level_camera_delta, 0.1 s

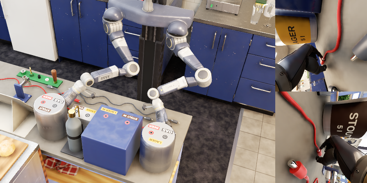R -424 1472 1481, -69 70 20, -28 0 -96, 17, tips 15 25 124, 15 70 125, 6 43 74, -10 40 66, -21 39 59. L 237 1472 1290, 69 69 -21, 29 0 96, 16, tips 15 -24 124, 15 -67 126, 6 -44 74, -10 -40 66, -21 -39 60. Base. Camera 1488, 2 67 74, 100 -3 0

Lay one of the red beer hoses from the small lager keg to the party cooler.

R500501500500500500495t500504500i500496500m500500500r500500500l501500500 L501501499500500500494t499496500i500506500m500500500r500500500l500500500 B500500500
